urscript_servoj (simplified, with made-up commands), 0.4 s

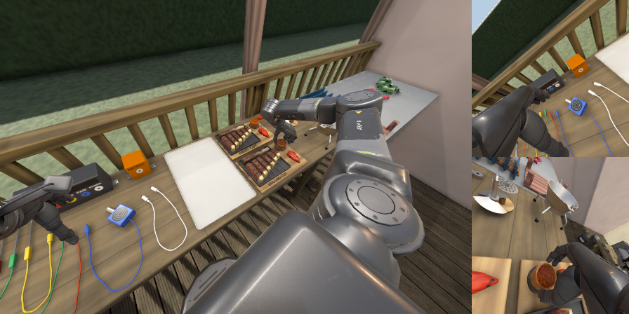R joints 87 74 -110 77 -114 89 -46, 355 -637 58, 0 0 -100, -58 -81 0, 55, tips 14 12 124, 24 82 126, 7 82 126, -10 43 55, -22 41 51. L joints 91 49 -82 131 57 -90 80, 418 143 235, 0 0 -100, -100 1 0, 96, tips 15 12 123, 21 -106 124, 4 -106 125, -13 -107 122, -28 -104 102. Torso joints 284. Base. Head -41 47. Camera 75 -54 612, 48 -45 -76, -65 -76 3
right: servoj([1.5139, 1.2909, -1.9275, 1.3404, -1.9831, 1.5572, -0.7944])
right: rq_move(110)
right: set_thumb([0.014, 0.012, 0.124])
right: set_index([0.024, 0.082, 0.126])
right: set_middle([0.007, 0.082, 0.126])
right: set_ring([-0.010, 0.043, 0.055])
right: set_little([-0.022, 0.041, 0.051])
left: servoj([1.5874, 0.8496, -1.4338, 2.2904, 0.9928, -1.5673, 1.4023])
left: rq_move(0)
left: set_thumb([0.015, 0.012, 0.123])
left: set_index([0.021, -0.106, 0.124])
left: set_middle([0.004, -0.106, 0.125])
left: set_ring([-0.013, -0.107, 0.122])
left: set_little([-0.028, -0.104, 0.102])
set_torso([0.284])
set_base([0.000, 0.000, 0.0000])
set_head([-0.7139, 0.8209])

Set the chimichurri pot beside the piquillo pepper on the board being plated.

right: servoj([1.6825, 1.4072, -1.8278, 1.4564, -2.0401, 1.7896, -0.9114])
right: rq_move(44)
right: set_thumb([0.015, -0.001, 0.125])
right: set_index([0.024, 0.094, 0.126])
right: set_middle([0.007, 0.094, 0.126])
right: set_ring([-0.010, 0.039, 0.063])
right: set_little([-0.021, 0.039, 0.058])
set_base([0.000, 0.000, -0.0003])
set_head([-0.7119, 0.8208])
